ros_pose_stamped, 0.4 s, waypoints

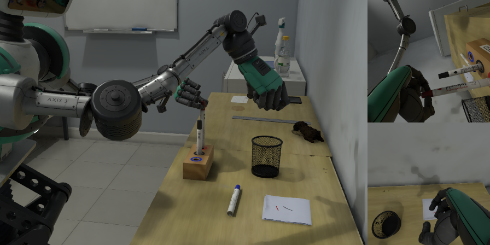R 703 -48 982, 6 40 -91, 72 -65 -24, 15, tips 18 26 106, 18 68 107, 6 43 74, -10 41 66, -21 39 60. L 573 133 931, 82 -48 -30, 43 88 -21, 1, tips 14 -35 106, 19 -56 109, 7 -45 63, -10 -43 56, -22 -41 51. Base. Camera 473 -1024 1259, 3 95 -31, 100 -3 0
right_pose: {position: {x: 0.7033, y: -0.0481, z: 0.9816}, orientation: {x: -0.902, y: -0.379, z: -0.108, w: 0.179}}
right_gripper: {position: 0.0149}
right_thumb: {thumb_x: 0.0176, thumb_y: 0.0256, thumb_z: 0.1058}
right_index: {index_x: 0.0175, index_y: 0.0678, index_z: 0.1072}
right_middle: {middle_x: 0.0064, middle_y: 0.0432, middle_z: 0.0739}
right_ring: {ring_x: -0.0097, ring_y: 0.0407, ring_z: 0.0657}
right_little: {little_x: -0.0215, little_y: 0.0390, little_z: 0.0595}
left_pose: {position: {x: 0.5734, y: 0.1335, z: 0.9308}, orientation: {x: 0.122, y: 0.798, z: -0.218, w: 0.548}}
left_gripper: {position: 0.0008}
left_thumb: {thumb_x: 0.0143, thumb_y: -0.0345, thumb_z: 0.1061}
left_index: {index_x: 0.0189, index_y: -0.0561, index_z: 0.1087}
left_middle: {middle_x: 0.0066, middle_y: -0.0446, middle_z: 0.0631}
left_ring: {ring_x: -0.0100, ring_y: -0.0432, ring_z: 0.0561}
left_little: {little_x: -0.0216, little_y: -0.0415, little_z: 0.0509}
base: {forward: 0.0000, left: 0.0000, turn_left: 0.000}

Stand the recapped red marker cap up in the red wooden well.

right_pose: {position: {x: 0.7040, y: -0.0483, z: 0.9810}, orientation: {x: -0.900, y: -0.383, z: -0.107, w: 0.180}}
right_thumb: {thumb_x: 0.0175, thumb_y: 0.0256, thumb_z: 0.1058}
right_index: {index_x: 0.0176, index_y: 0.0678, index_z: 0.1072}
right_middle: {middle_x: 0.0064, middle_y: 0.0435, middle_z: 0.0737}
right_ring: {ring_x: -0.0097, ring_y: 0.0408, ring_z: 0.0651}
right_little: {little_x: -0.0213, little_y: 0.0390, little_z: 0.0589}
left_pose: {position: {x: 0.5743, y: 0.1336, z: 0.9230}, orientation: {x: 0.124, y: 0.797, z: -0.216, w: 0.551}}
left_gripper: {position: 0.0004}
left_thumb: {thumb_x: 0.0163, thumb_y: -0.0406, thumb_z: 0.1031}
left_index: {index_x: 0.0202, index_y: -0.0478, index_z: 0.1043}
left_middle: {middle_x: 0.0065, middle_y: -0.0442, middle_z: 0.0635}
left_ring: {ring_x: -0.0102, ring_y: -0.0426, ring_z: 0.0558}
left_little: {little_x: -0.0213, little_y: -0.0408, little_z: 0.0514}
base: {forward: 0.0000, left: -0.0004, turn_left: 0.000}
